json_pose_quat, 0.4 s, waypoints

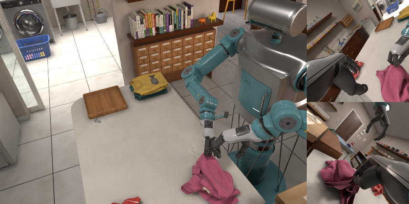R 473 161 102, 24 38 -89, 47 76 45, 0, tips 15 45 122, 20 55 125, 4 53 124. L 502 308 272, 9 -5 -100, -87 49 -10, 46, tips 15 -16 124, 21 -77 125, 4 -78 125. Base. Camera 875 715 899, -24 -75 -61, -93 36 -7
{"right": {"position": [0.473, 0.161, 0.102], "rotation": [0.064, 0.268, 0.935, 0.222], "gripper": 0.000, "thumb": [0.015, 0.045, 0.122], "index": [0.020, 0.055, 0.125], "middle": [0.004, 0.053, 0.124]}, "left": {"position": [0.502, 0.308, 0.272], "rotation": [0.025, -0.505, 0.862, -0.043], "gripper": 0.046, "thumb": [0.015, -0.016, 0.124], "index": [0.021, -0.077, 0.125], "middle": [0.004, -0.078, 0.125]}, "base": [0.000, 0.000, 0.000]}

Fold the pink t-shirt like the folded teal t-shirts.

{"right": {"position": [0.488, 0.136, 0.154], "rotation": [0.066, 0.291, 0.931, 0.209], "thumb": [0.018, 0.067, 0.112], "index": [0.020, 0.037, 0.117], "middle": [0.005, 0.046, 0.120]}}
